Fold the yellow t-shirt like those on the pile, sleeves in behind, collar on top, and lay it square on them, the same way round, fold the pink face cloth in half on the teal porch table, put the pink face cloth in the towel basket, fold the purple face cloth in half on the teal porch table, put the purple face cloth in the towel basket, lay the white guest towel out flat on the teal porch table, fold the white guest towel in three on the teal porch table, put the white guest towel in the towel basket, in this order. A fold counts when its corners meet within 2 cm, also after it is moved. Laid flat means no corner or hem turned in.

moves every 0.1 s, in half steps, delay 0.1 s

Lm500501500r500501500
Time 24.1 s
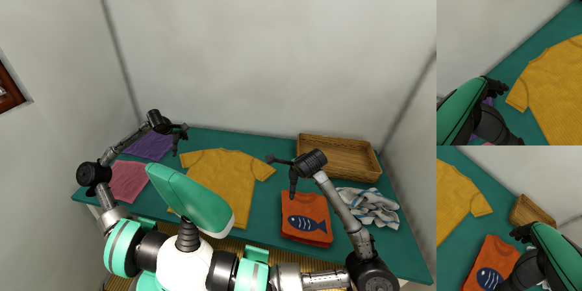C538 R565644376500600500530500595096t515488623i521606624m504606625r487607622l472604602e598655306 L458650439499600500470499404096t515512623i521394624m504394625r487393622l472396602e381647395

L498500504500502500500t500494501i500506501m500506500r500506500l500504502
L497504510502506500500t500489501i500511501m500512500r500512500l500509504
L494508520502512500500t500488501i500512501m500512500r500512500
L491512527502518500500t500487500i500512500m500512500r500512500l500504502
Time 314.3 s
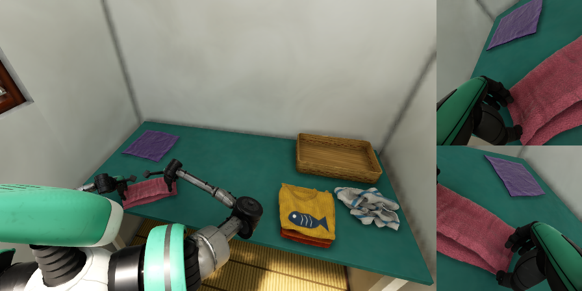C538 R439697425490599496467500594042t515519625i521575625m504576625r488576622l472578610e523658355 L388700413499600502528502404041t515481624i521425626m504425625r487424622l472422609e323646342

R496508518504474500500 L500506500
R499512510504478500500 L500510500
R500518504504484500500 L500514500
R500524502502492500500 L500516498
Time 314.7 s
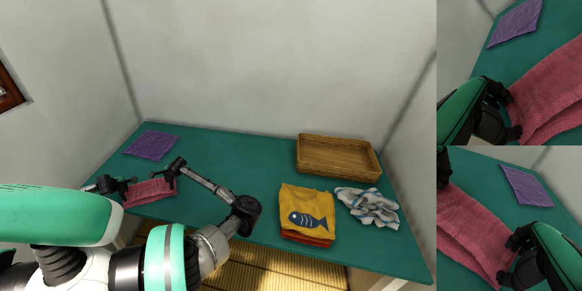C538 R439699428490599497453498588042t515519625i521575625m504576625r488576622l472578610e523658355 L388702413498600502529502404041t515481624i521425626m504425625r487424622l472422609e323647342

R500524500 L502514498
R500520500 L500512500
R500514498 L500510500
R500508498 L500506500
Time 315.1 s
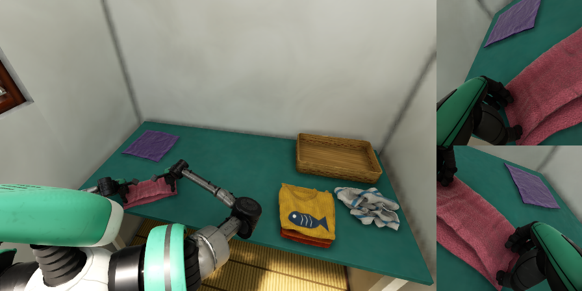C538 R439704428490599497451498587042t515519625i521575625m504576625r488576622l472578610e522660355 L388705413498600502529502404042t515482624i521425626m504425625r487424622l472422609e324648342

hold
R500502500
R500500500500498500500
hold
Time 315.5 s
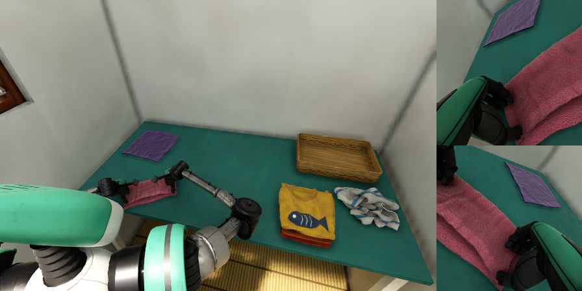C538 R439704428490599497451498587042t515519624i521575625m504576625r488576622l472578610e522660355 L388705413498600502529503404042t515482624i521425626m504425625r487424622l472422609e324648342

R500500500 Lt499500500
Rt500499500 L500502500
R498504500 L500504500
R498506500
R498508500 L500504500t500501500
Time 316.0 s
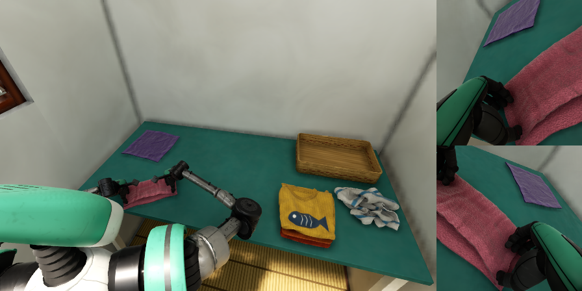C538 R439705428490599497450497587042t515518624i521575625m504575625r488576622l472578610e522660355 L388705413499600502529503404041t515481624i521425626m504425625r487424622l472422609e324649342

L500506500i500499500
R500508498
hold
Rt501500500 L500506500
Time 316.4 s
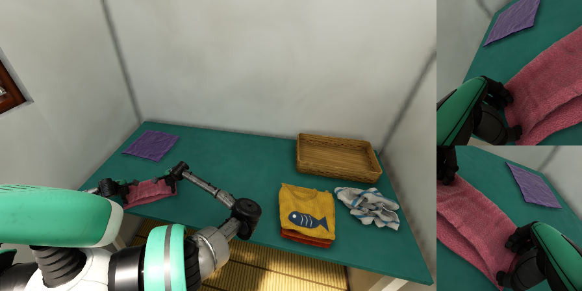C538 R439705428490599498450497587042t515518624i521575625m504575625r488576622l472578610e522660355 L388706413499600502529503404042t515481624i521425626m504425625r487424622l472422609e324649342

hold
Rm500500501
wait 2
Rt501503500i500499500m500499500r500496500l500497500 Lt500498500i500502500r500504500l500504500
R498508496t501512498i500495499m500497499r500494500l500494500 L500506498t501490499i500506499m500502500r500506500l500506500
Rt502523495i499489498m500494498 L500506496t502479496i500511498m500506499
R501508494t503533489i499482496m500490498r500496500l500496500 L500506496t503468490i500517496m500510498r500503500l500504500
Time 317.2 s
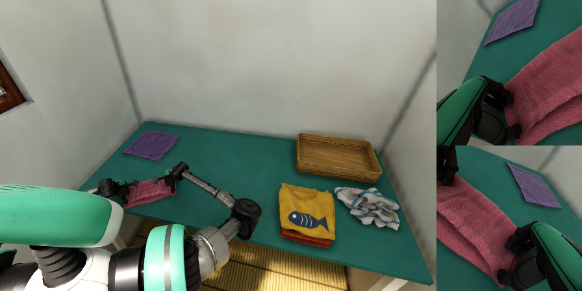C538 R439705428490599498450497587028t516529623i521570624m504573624r488571622l472573610e522660355 L388706413499600502529503404030t515473623i521430625m504427625r487430622l472427609e324649342

R503508494t503531487i499482495m500489498r500497500l500496500 L500506496t504468487i499518495m500511497r500504500l500504500
R503506494t502517493i500488497m500491499r500495500l500494500 L501504494t502482493i499513497m500508498r500506500l500506500
R503506494t501507498i500491498r500495500l500494500 L501504494t500495499i500509498m500505500r500506500l500506500
R503508494t500502500i500493499m500496500r500495500l500495500 L501506494t500501502i500507499m500503501r500505500l500505500
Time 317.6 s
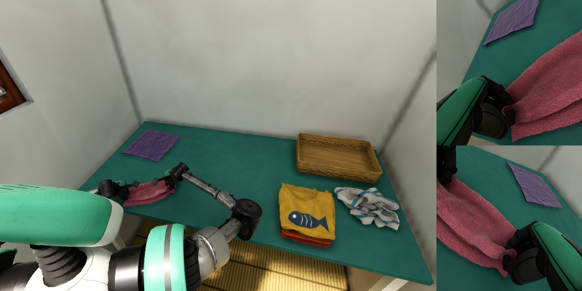C538 R439705427490599498450497587004t517545618i520563624m504564623r488565621l472567610e523660354 L388706412499600503529503404003t517454618i520437624m504435623r487435622l472434609e323649342

R503508494t499499501i500494499r500496500l500496500 L501506494t499504502i500506499r500504500l500504500
R501508492t499496503i500496500m500498501r500497500l500497500 L501508494t499506503i500504499r500503500l501503500
R501510492t499498502i500495500r500497500 L501508494i500504500m500502500r500503500l501503500
R503510492l500498500 L501508492i500502500
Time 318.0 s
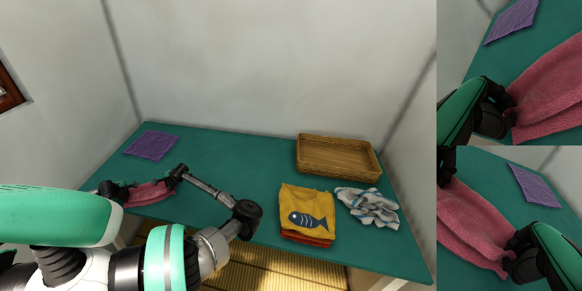C538 R439705426490599498450496587005t517542621i521562625m504563624r488561621l472563610e523660354 L389706412499600503529503404007t516460621i521439624m504436624r487440622l473438609e323649341

R503510492t500506498i500492498m500496500r500497500l500497500 L501508492t500496499i500505499m500503500
R503510492t500505499i500493498 L501508494t501489496i500509497m500505499r500501500
R503510492t501511496i500489497m501494499 L503508494t502481492i499514495m500508498l500501500
Rt501514494i500488496m501494498r500499500l500499500 L503508494t503480491i499515495r500501500
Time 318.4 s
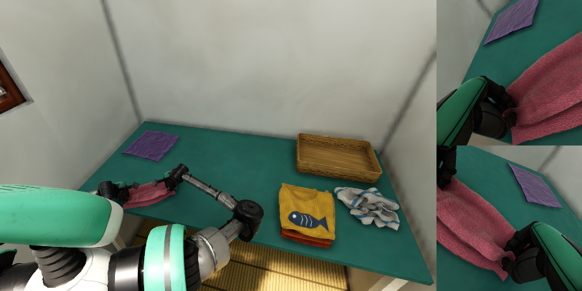C538 R439705425490599498450496587003t517543621i521561625m504561624r488558621l472560610e524660353 L389706411498600503529503404003t516457621i521440624m504439624r487441622l473439609e323650341

R503510492t502523488i499482493m501491497r500498500l500499500 L501508492t504474486i499519493m500509497r500501500l500502500
R501510490t503528484i499479491m500489496l500498500 L501508490t505472484i499521491m501511496r500502500
R501508490t503528483 L501508490t505471484i499522491r500503500l500502500
Rt503528483i499478491m500489496r500499500 Lt505471483m501511496l500502500
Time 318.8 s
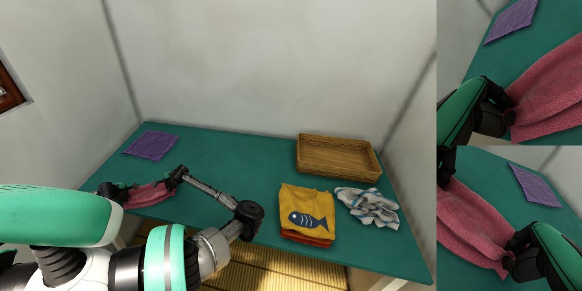C538 R439705424490599498450496587000t517545621i522560625m504560624r488556621l472558610e525660353 L390706409499600503528503404001t514456621i516440625m504440624r487443622l473441609e323650341

R502510496t503528483m501489496r500499500l500499500 Li504523491m501511496
Rm501488496r500499500 Lt507470482m501512495r500502500l500502500
Rt503529483i495478491r500498500l500498500 Li503524490
Lm500512495
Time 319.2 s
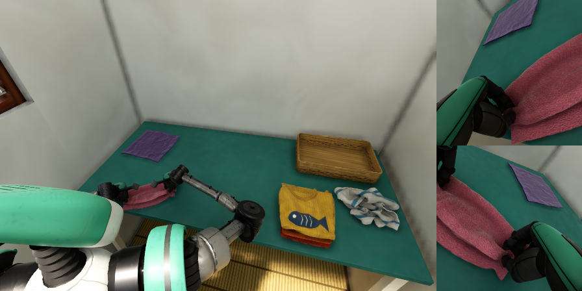C538 R439705424490599498450496587000t518545621i525559625m505559624r488555621l472557610e525660352 L389706409498600503529504404001t516456621i520440625m505440625r487446622l473444609e323650341

Rm500488495 Lm500513495r500501500l500501500
Rt502530482i494478490r500498500l501498500 L502508498t503469482
Ri494477490m500488495 Lt502468481r500501500l500501500
Rt502531482 Li494524490m501511495r500501500l500501500
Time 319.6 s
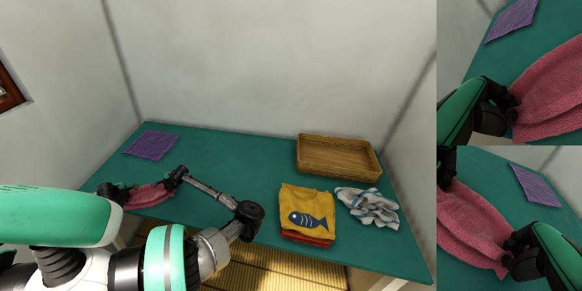C538 R439705424490599498450496586000t518545621i524559626m504558624r488553622l473555610e525660352 L389706409498600503529503404000t519456621i525441625m504443624r487447622l473445609e323650341

Rm501488495 Ll500501500
R504508500i497476489 L502506500r500501500
R504502502i498475489m501488495 L500502502t502467481i495525489l500501500
R501496506t504531481m501487495r500499500l500499500 L500496504r500501500
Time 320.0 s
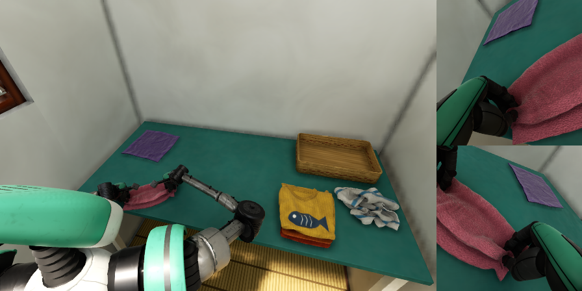C538 R439705424490599498450497586000t516546621i522560626m503557625r488552621l473554610e525660352 L390706409499600503529503404000t518456622i522441626m504443624r487448622l472446610e323650341

R499488508 L497486508t503467480m500511495l500501500
R499478512i499474489 L495476512500498500500i499527488m501512495r500501500l500501500
R497468512i499474488 L495468514t504467480m501512495r500501500
R495464512 L495466512l500501500
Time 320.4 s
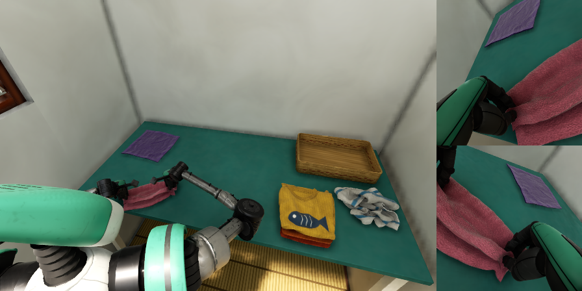C538 R439700426490599497450498587000t517545621i522560626m503557625r488551621l473553610e524659354 L389700412499600503529503404000t517456622i520440626m504444625r487449622l472447610e323648342

R495462514t505532480i498474488m501487494r500499500l500499500 L497464512r500501500
R497466514 L497466512i500528487m501512494
R497472512 L497470512l500501500
R497478508i496474488m502488494 L497478510t504466479
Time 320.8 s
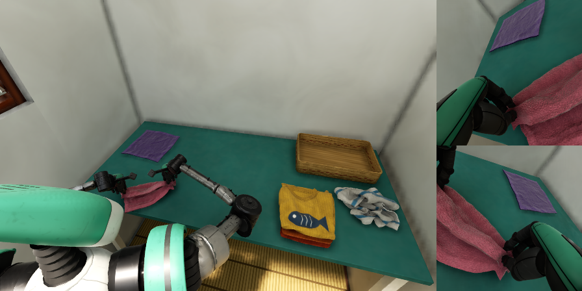C538 R438694428490599497450498587000t517545621i523560626m502555625r488550621l473552610e522657357 L388694414499600503529503404000t517456622i520440626m503444625r487450622l472448610e323645342

R497482506 L497484506
R499488506 L500488504
hold
hold
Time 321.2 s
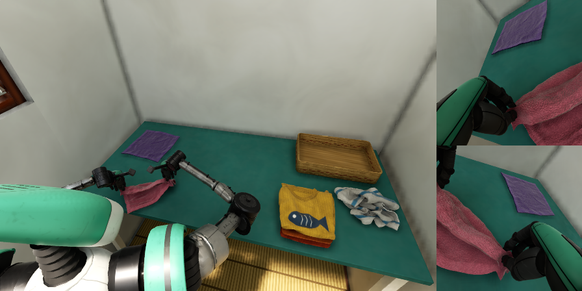C538 R437691430490599497450497587000t517545621i523560626m503555625r488550621l473552610e521657358 L388692415499600503529503404000t517455622i521440626m503444625r487450622l472448610e323644343

hold
R500502500 L500502500
R500506500 L500506500
R500510502 L500510498e498496500
R500514504 L500514498
R500516504 L498516500
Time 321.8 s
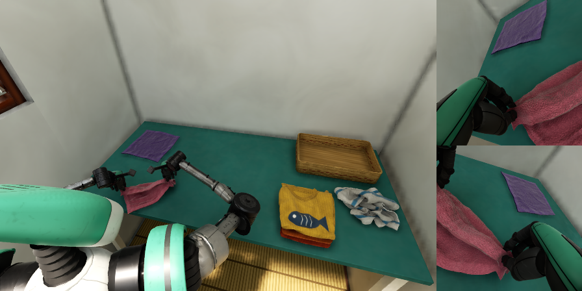C538 R437693430490599497450498587000t517545621i523560626m503555625r488550621l473552610e521657358 L388693415499600503529503404000t517455622i521440626m503444625r487450622l472448610e323644343

R498518504 L500518500
R498520504 L500518498
R498520504 L500518498
R500518504 L500518500
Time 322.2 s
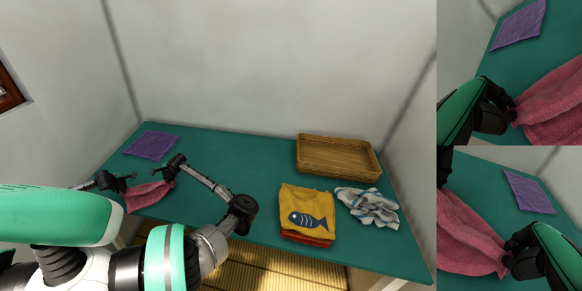C538 R437697431490599497450498587000t518545621i523560626m503555625r488550621l473552610e520659357 L388697415499600503529503404000t517455622i521440626m503444625r487450622l472448610e323646343

R500514504 L500516500
R500512504 L500510498
R500508502 L500506500
R500504500
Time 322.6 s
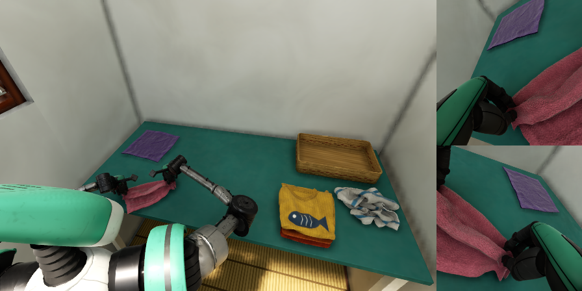C538 R437700432490599497450498587000t518545621i523560626m503555625r488550621l473552610e519660357 L388700415499600503529503404000t517455622i521440626m503444625r487450622l472448610e324647342

hold
hold
R504500500 L504500500
R510500503 L510500501
